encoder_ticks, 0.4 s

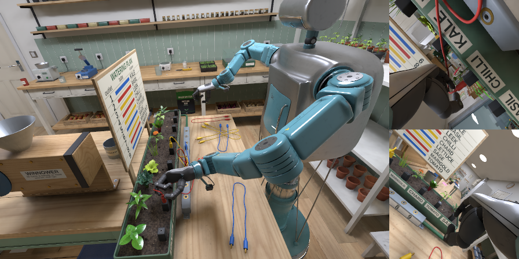R joints 104 85 -126 135 7 -49 89, 444 -332 176, 36 0 -93, 93 0 36, 12, tips 17 28 106, 18 66 108, 6 44 74. L joints 79 35 -118 89 -16 -85 38, 609 322 148, 50 86 -6, -86 50 0, 4, tips 18 -33 107, 18 -61 107, 6 -43 72. Torso joints 380. Base. Camera 479 717 652, 1 -84 -54, -100 3 -7
3229,3011,609,3584,2123,1487,3058,12,17,28,106,18,66,108,6,44,74,2942,2441,705,3060,1867,1084,2481,4,18,-33,107,18,-61,107,6,-43,72,380,0,0,2048

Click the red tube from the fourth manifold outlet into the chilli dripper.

3229,3011,609,3583,2122,1488,3058,12,17,27,107,18,66,108,6,44,74,2941,2436,710,3077,1875,1067,2468,13,17,-28,107,16,-70,107,6,-43,74,380,0,0,2048
